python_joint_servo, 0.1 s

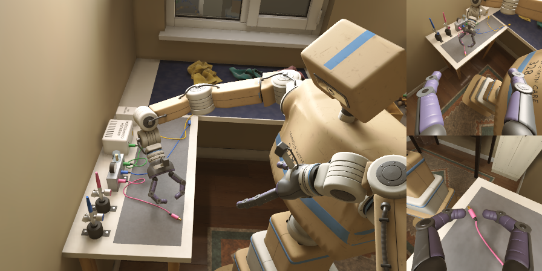R joints 72 27 -76 42 -82 39 87, 432 -165 68, -19 78 -59, 97 24 0, 28, tips 0 -23 130, 0 22 131. L joints 109 41 -41 142 -78 26 -114, 268 88 388, 24 -66 -71, -85 -50 18, 126, tips 0 75 146, 0 -74 147. Torso joints 483. Base. Camera 566 548 945, -24 -74 -63, -96 26 6
right.servo_j([1.258, 0.469, -1.329, 0.730, -1.433, 0.674, 1.518])
right.gripper.move(0.028)
right.move_thumb(0.000, -0.023, 0.130)
right.move_index(0.000, 0.022, 0.131)
left.servo_j([1.907, 0.714, -0.717, 2.474, -1.363, 0.457, -1.988])
left.gripper.move(0.126)
left.move_thumb(0.000, 0.075, 0.146)
left.move_index(0.000, -0.074, 0.147)
torso.move(0.483)
base.move(0.000, 0.000, 0.000)

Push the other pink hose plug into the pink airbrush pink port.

right.servo_j([1.279, 0.419, -1.523, 0.651, -1.334, 0.824, 1.508])
right.move_index(0.000, 0.023, 0.131)
left.servo_j([1.905, 0.714, -0.718, 2.475, -1.362, 0.456, -1.988])
